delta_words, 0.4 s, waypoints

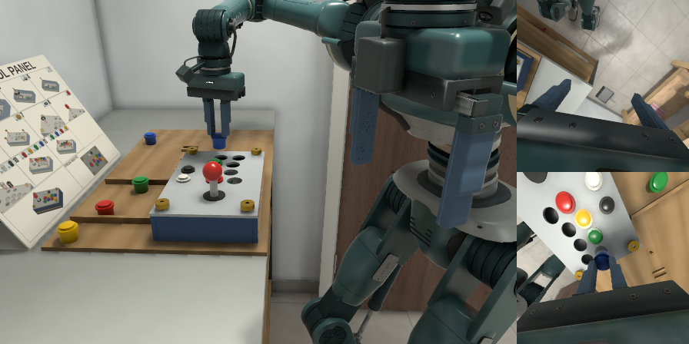R -89 272 803, 0 100 0, -93 0 37, 23. L 119 146 303, 0 100 0, 32 0 -95, 110. Base. Camera 401, -1 42 91, 100 1 0

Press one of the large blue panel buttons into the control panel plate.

R right 2 down 14 near 3 tipaway 0 close 23 L right 0
